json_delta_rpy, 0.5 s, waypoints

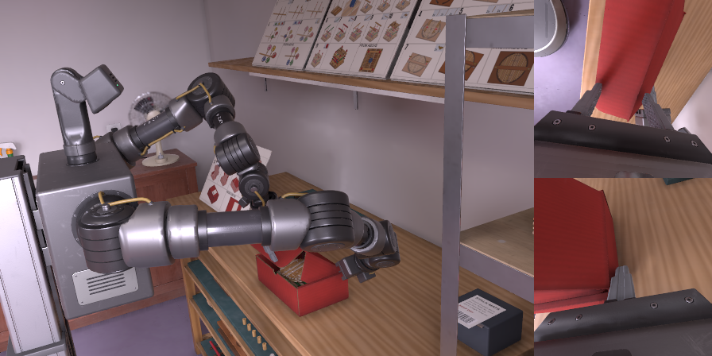R 636 -77 54, -7 76 -64, 100 10 0, 0. L 482 -60 165, 34 4 -94, 94 10 34, 72. Base. Camera 38 -1128 720, 34 89 -30, 92 -38 -9

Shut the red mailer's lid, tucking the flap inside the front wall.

{"right": {"position": {"x": -0.2, "y": 0.2, "z": -0.9}, "rotation": {"roll": 0.0, "pitch": 0.1, "yaw": 0.0}}, "left": {"position": {"x": 23.6, "y": 2.5, "z": -25.0}, "rotation": {"roll": -0.5, "pitch": 0.0, "yaw": 0.0}, "grip": 0.64}}
